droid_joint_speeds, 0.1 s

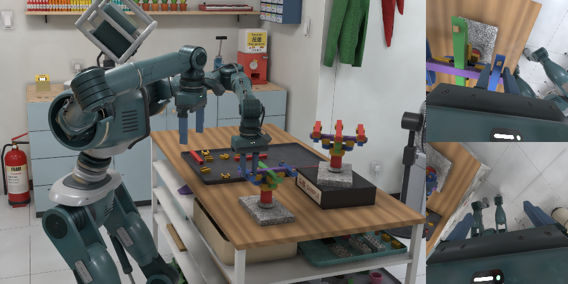R joints 128 45 -100 110 -59 98 -115, 378 -175 1143, 0 0 -100, 0 -100 0, 110. L joints 102 24 -104 92 100 -80 14, 478 77 958, 1 0 -100, -79 -61 -1, 27. Torso joints 384. Base. Camera 885 -1493 1551, -31 91 -29, 95 33 2

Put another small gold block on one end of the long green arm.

[0.00, 0.00, 0.00, 0.00, 0.00, 0.00, 0.00, 0.00, 0.12, 0.08, 0.09, 0.05, 0.09, -0.15, -0.02, 0.75, 0.000, 0.000, 0.000, 0.00]
